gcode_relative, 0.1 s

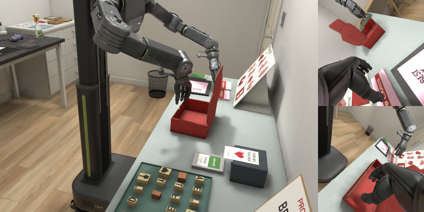R 402 -218 937, 0 -13 -99, 0 99 -13, 40, tips 13 13 104, 18 65 105, 3 66 105, -11 66 102, -23 68 91. L 520 219 893, 27 5 -96, -18 98 0, 66, tips 13 0 105, 18 -78 105, 3 -79 105, -10 -79 102, -23 -77 91. Base. Camera 588 -1286 1430, -22 87 -44, 96 27 5

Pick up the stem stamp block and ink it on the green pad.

T1 G91 G1 X0.0 Y0.8 Z0.2 A0.0 B0.0 C0.0 S40.6
T2 G91 G1 X0.0 Y0.7 Z-0.2 A0.0 B0.0 C0.0 S66.1
M100 (base) 0.5 28.6 0.1
